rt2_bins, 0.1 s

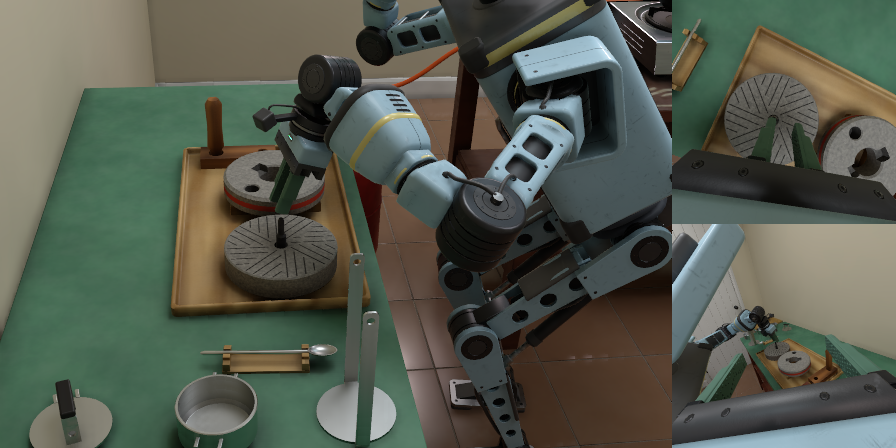R 376 -171 364, 43 90 -7, 90 -43 5, 110. L 521 350 121, 35 10 -93, 30 -95 1, 24. Camera 473 1429 795, -3 -83 -55, -100 2 3

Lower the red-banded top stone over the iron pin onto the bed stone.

0 128 128 128 128 128 128 0 129 115 128 125 134 139 200
